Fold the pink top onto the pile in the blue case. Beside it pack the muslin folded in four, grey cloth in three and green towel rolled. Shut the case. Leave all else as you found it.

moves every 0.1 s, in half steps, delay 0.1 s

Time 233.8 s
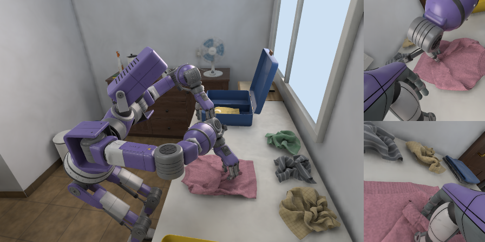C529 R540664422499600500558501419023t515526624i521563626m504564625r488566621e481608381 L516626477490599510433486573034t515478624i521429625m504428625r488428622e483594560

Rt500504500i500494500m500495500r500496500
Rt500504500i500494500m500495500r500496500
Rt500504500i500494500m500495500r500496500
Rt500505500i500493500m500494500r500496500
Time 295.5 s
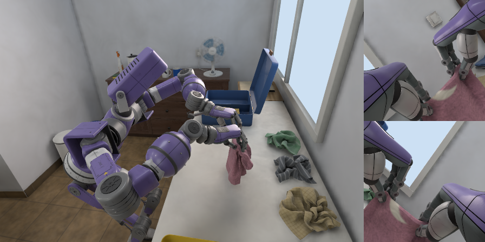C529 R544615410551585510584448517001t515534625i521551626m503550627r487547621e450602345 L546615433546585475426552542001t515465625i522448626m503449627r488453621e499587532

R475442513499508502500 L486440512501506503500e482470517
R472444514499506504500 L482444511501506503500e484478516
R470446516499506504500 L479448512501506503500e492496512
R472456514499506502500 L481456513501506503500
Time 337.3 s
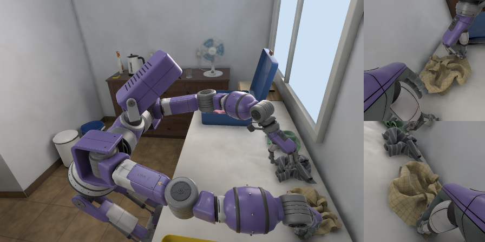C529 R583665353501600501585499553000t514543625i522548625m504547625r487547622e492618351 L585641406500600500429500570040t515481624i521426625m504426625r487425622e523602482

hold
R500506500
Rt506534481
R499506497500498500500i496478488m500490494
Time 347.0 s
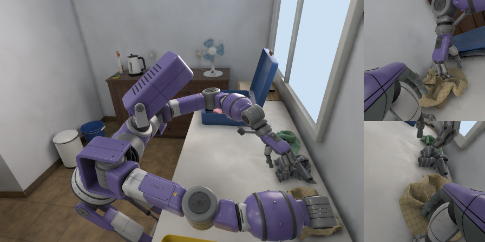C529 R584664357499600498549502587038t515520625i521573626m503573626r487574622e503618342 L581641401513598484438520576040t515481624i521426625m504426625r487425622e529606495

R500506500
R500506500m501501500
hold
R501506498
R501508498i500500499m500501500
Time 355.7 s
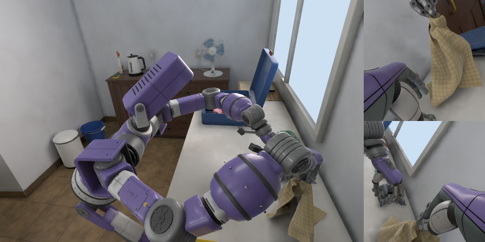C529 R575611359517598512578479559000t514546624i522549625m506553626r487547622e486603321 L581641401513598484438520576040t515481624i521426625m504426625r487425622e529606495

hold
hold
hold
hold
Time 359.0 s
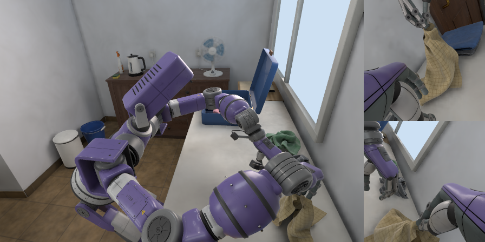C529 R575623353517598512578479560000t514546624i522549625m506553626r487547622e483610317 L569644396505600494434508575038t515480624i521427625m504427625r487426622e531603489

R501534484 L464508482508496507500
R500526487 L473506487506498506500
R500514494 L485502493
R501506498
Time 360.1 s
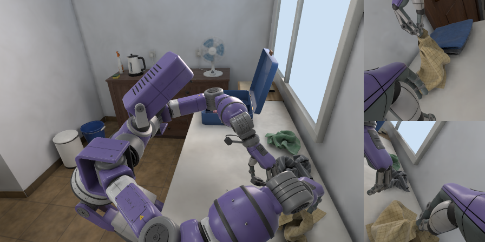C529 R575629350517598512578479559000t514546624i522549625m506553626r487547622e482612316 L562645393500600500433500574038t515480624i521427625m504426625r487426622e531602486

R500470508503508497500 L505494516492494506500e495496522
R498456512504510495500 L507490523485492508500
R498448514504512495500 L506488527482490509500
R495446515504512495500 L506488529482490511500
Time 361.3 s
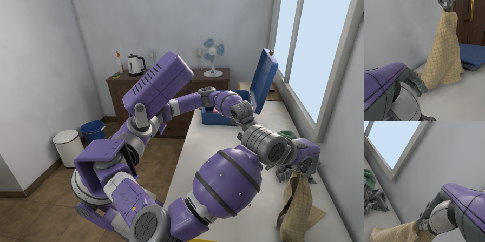C529 R572600359531594513587466537000t514546624i522549625m506553626r487547622e479601315 L565639407484592464418508557050t515485624i521421625m504421625r487421622e524608508

R488450519502520494500 L507490525484490512500
R487452521500522492500 L507488523484492512500
R486454519500522492500 L504490522486494512500
R484454518500522492500 L504490520486494512500
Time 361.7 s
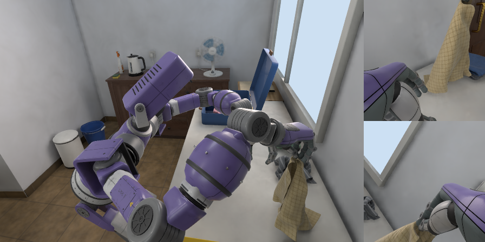C529 R570591362537592510589462525000t514546624i522549625m506553626r487547622e479597316 L566636411480586454414508551050t515485624i521421625m504421625r487421622e522610512

R481456519502522494500e496466507 L506492521486492512500
R481456521502522494500 L506492521484492512500
R481456521500522492500 L506490521484492512500
R478456523500522492500 L506492521485492514500
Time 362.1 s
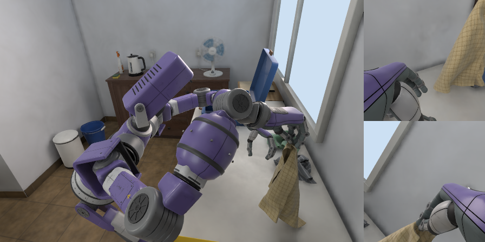C529 R566580367543590504590456508000t514546624i522549625m506554626r487547622e479589318 L567634415475578442411505545050t515485624i521421625m504421625r487421622e518613518

R476458522500522494500 L504490520486494512500
R476458522500522494500 L503490518486494512500
R477460520500522492500 L505492518486494512500
R479466519500518494500 L504494514487494508500
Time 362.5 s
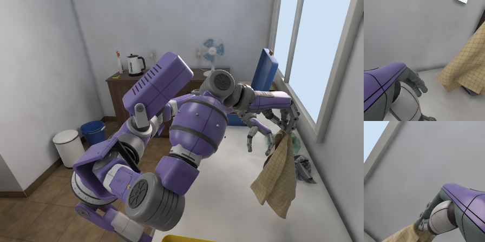C529 R562572370548588497588452496000t514546624i522549625m506554626r487547622e480584321 L567632418472570434409501541050t515485624i521421625m504421625r487421622e516614520

R485476514501514496500 L503496509489496507500
R491486508501508498500 L501498504
L501498503499498502500
hold
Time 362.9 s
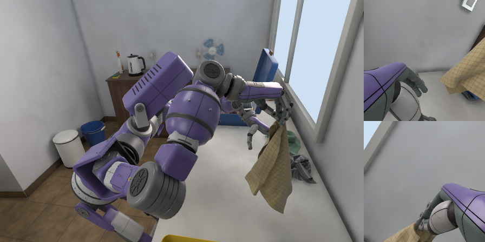C529 R559568373550587494586450488000t514546624i522549625m506554626r487547622e480579324 L568631420470564429408500538050t515485624i521421625m504421625r487421622e515616522

hold
hold
hold
hold
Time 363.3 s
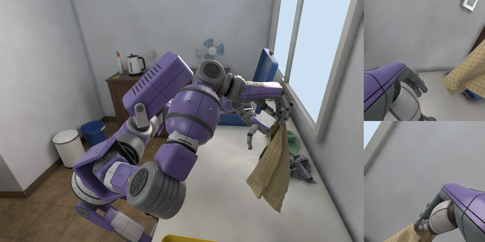C529 R559568373550587494586450488000t514546624i522549625m506554626r487547622e480579324 L568631420471565430408500538050t515485624i521421625m504421625r487421622e515615522

hold
hold
hold
hold
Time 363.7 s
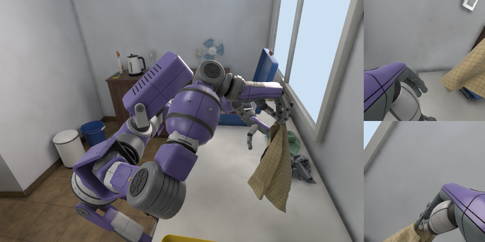C529 R560568373550587494586450488000t514546624i522549625m506554626r487547622e480579324 L568631420471565430408500538050t515485624i521421625m504421625r487421622e515615522

hold
hold
hold
hold
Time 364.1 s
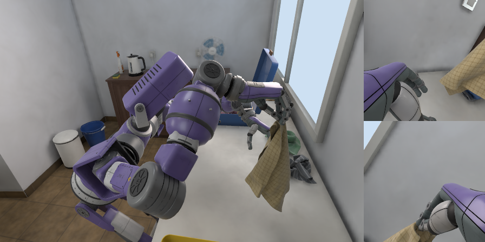C529 R560568373550587494586450488000t514546624i522549625m506554626r487547622e480579324 L568631420471565430408500538050t515485624i521421625m504421625r487421622e515615522

hold
hold
hold
hold
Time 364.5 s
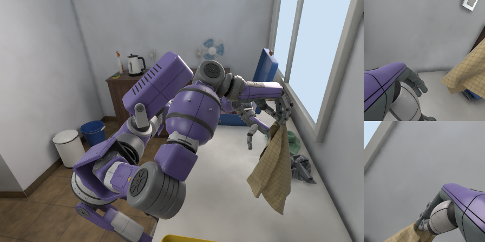C529 R560568373550587494586450488000t514546624i522549625m506554626r487547622e480579324 L568631420471565430408500538050t515485624i521421625m504421625r487421622e515615522

hold
hold
hold
hold
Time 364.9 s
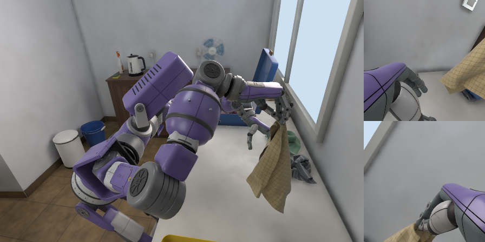C529 R560568373550587494586450488000t514546624i522549625m506554626r487547622e480579324 L568631420471565430408500538050t515485624i521421625m504421625r487421622e515615522

hold
hold
hold
hold
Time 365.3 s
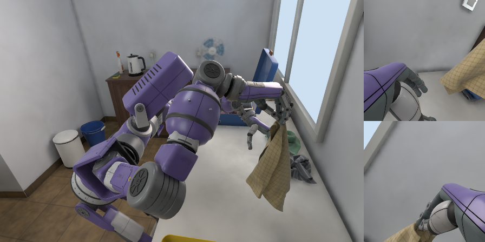C529 R560568373550587494586450488000t514546624i522549625m506554626r487547622e480579324 L568631420471565430408500538050t515485624i521421625m504421625r487421622e515615522

hold
hold
hold
hold
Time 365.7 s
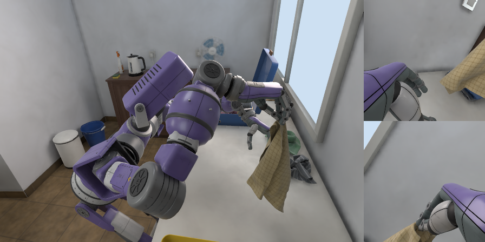C529 R560568373550587494586450488000t514546624i522549625m506554626r487547622e480579324 L568631420471565430408500538050t515485624i521421625m504421625r487421622e515615522

hold
hold
hold
hold
hold
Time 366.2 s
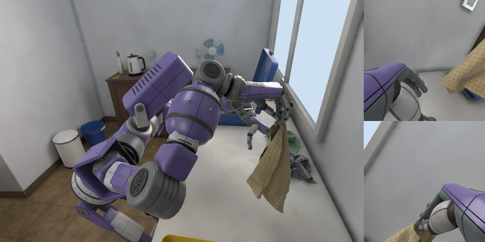C529 R560568373550587494586450488000t514546624i522549625m506554626r487547622e480579324 L568631420471565430408500538050t515485624i521421625m504421625r487421622e515615522

hold
hold
hold
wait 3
R503498499501508503500 L494498498496494501500e493490508
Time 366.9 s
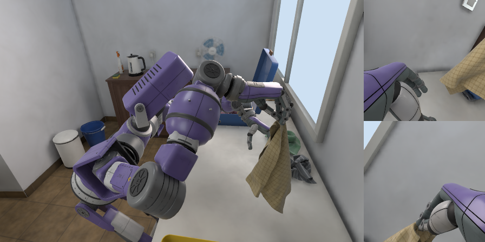C529 R560568373550587494586450488000t514546624i522549625m506554626r487547622e480579324 L568631420471565430408500538050t515485624i521421625m504421625r487421622e515615522

R505498497502516507500 L489496495494484500500
R508496496501522509500 L483494493494476500500
R510496495503526509500 L480494492491474501500
R511494493503528509500 L478494489491472501500
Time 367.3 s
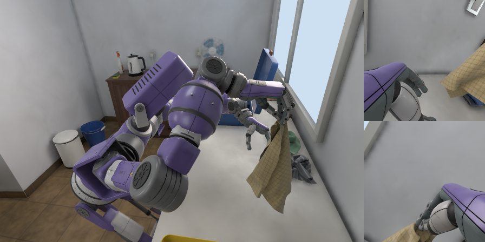C529 R561567372545589489586454478000t514546624i522549625m506554626r487547622e483575329 L566630419479562424404501527050t515486624i521421625m504421625r487421622e512613525

R511496493503528509500e512474535 L479492487489472501500
R509496492503528509500e511474537 L480492483489470501500
R509496492503528509500e513478538 L481492481489470503500
R511496493503528509500e515478540 L481490479489472503500
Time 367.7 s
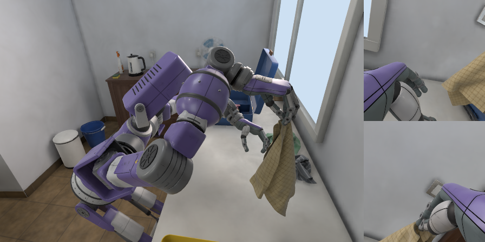C529 R562567370535592484583461459000t514546624i522549625m506554626r487547622e486570337 L562628416496556417400501506050t515486624i521421625m504421625r487421622e512614526

R511498493503528509500 L483492480491472501500
R509498492503528509500 L481492479492470500500
R509498492506526508500 L480492477492470500500
R509498492506526506500 L481490475492472498500
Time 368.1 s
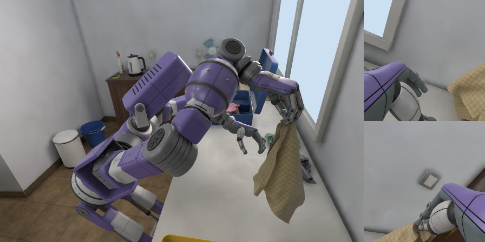C529 R564566368525595481575468442000t514546624i522549625m506554626r487547622e489567345 L559626411513550414401501485050t515486624i521421625m504421625r487421622e516617520

R507498490506526506500 L481490473492472498500
R507498492506526506500 L480492471492470498500e542506433
R507498492508526507500 L480492469492470498500e543502423
R507498492508526507500 L482490465493470496500
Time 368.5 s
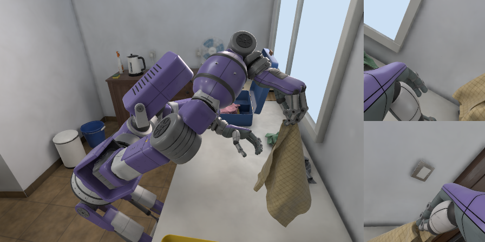C529 R565566367517597482564475427000t514546624i522549625m506554626r487547622e492565354 L555624406532545416406501465050t515486624i521421625m504421625r487420622e524619507

R507498492506524506500 L482490465495470496500
R509498492506524506500 L480492462494470498500
R507500492507524504500 L480492462494472498500
R506500494505522504500 L485492468494476498500e517496411
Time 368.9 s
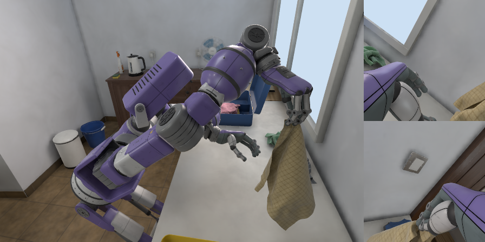C529 R566566365509599486551483416000t514546624i522549625m506554626r487547622e494564364 L552622399550540423416500446050t515486624i521421625m504421625r487420622e531620487

R504500493503516503500 L489494476497482497500e510492434
R501500496501508503500 L493498487499490497500
L497500495498496499500
hold
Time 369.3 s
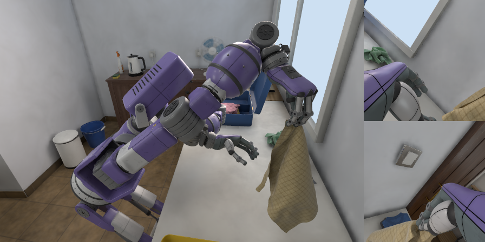C529 R567566364505599487543486411000t514546624i522549625m506554626r487547622e495564370 L550620395559537428422500437050t515486624i521421625m504421625r487420622e533619478

hold
hold
hold
hold
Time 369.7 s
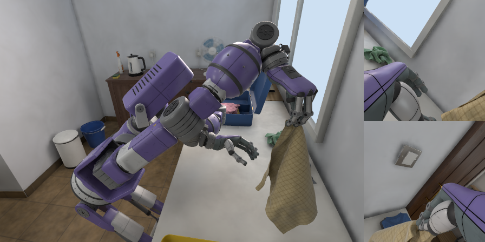C529 R567566364506599487543486411000t514546624i522549625m506554626r487547622e495564369 L550621394559537428423500437050t515486624i521421625m504421625r487420622e533619478

hold
hold
hold
hold
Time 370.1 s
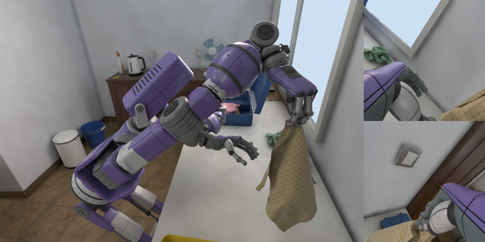C529 R567566364506599487543486411000t514546624i522549625m506554626r487547622e495564369 L550621394559537428422500437050t515486624i521421625m504421625r487420622e533619478

hold
hold
hold
hold
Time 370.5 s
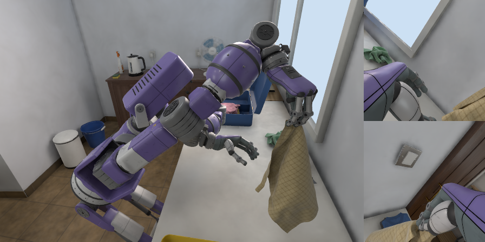C529 R567566364506599487543486411000t514546624i522549625m506554626r487547622e495564369 L550621394559537428422500437050t515486624i521421625m504421625r487420622e533619478

hold
hold
hold
hold
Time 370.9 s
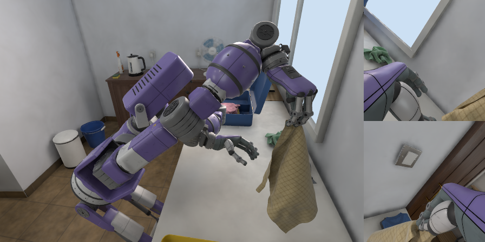C529 R567566364506599487543486411000t514546624i522549625m506554626r487547622e495564369 L550621394559537428422500437050t515486624i521421625m504421625r487420622e533619478

hold
hold
hold
hold
